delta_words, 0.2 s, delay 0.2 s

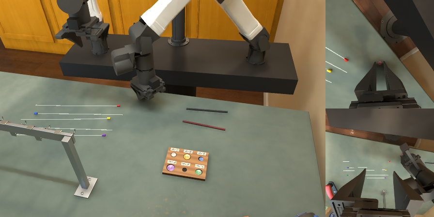R -238 431 779, 0 100 -7, 99 -1 -17, 75. L -102 624 752, 2 100 -1, 76 -1 65, 21. Camera 1436, -3 67 74, 100 5 0

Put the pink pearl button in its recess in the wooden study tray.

R right 0 tipaway 0 L left 3 near 1 tipleft 1 close 15
